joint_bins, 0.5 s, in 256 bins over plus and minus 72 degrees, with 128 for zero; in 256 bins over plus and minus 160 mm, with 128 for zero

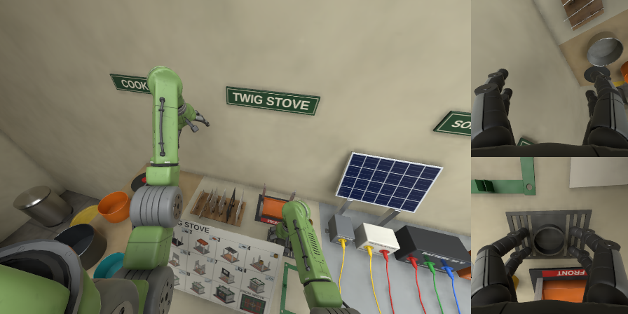R joints -10 -29 84 32 33 -104 -42, 455 -135 20, 0 0 -100, 10 99 0, 65, tips 18 -41 146, 18 40 146, -18 41 146, -18 -40 146. L joints 10 22 77 41 59 -146 10, 640 296 429, 45 8 -89, -71 64 -30, 126, tips 18 74 147, 18 -74 147, -18 -74 147, -18 74 147. Torso joints 818. Base. Camera 116 16 811, 73 13 -67, 18 -98 0

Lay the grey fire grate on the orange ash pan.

128 128 128 128 128 128 128 95 128 133 128 128 122 128 128 122 128 128 133 128 128 128 128 128 128 128 128 255 128 128 128 128 128 128 128 128 128 128 128 128 128 128 128 128
